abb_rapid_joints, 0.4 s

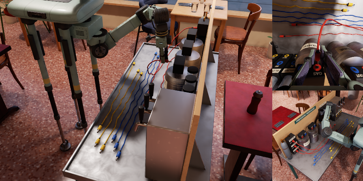R joints -39 119 69 95 -115 -107 -67, 676 -117 265, 11 7 -99, -5 100 6, 15. Torso joints 568. Base. Camera 880 -1229 922, -24 75 -62, 95 31 0
MoveAbsJ [-38.8,119.1,68.7,95.2,-114.7,-106.9,-67.0], vmax, fine, tool0;
g_MoveTo 15.0;
Set_torso [568.4];
Set_base [0.0,0.0,0.0];

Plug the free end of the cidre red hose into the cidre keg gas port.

MoveAbsJ [-38.6,118.9,69.0,94.8,-114.3,-106.8,-66.6], vmax, fine, tool0;
g_MoveTo 0.0;
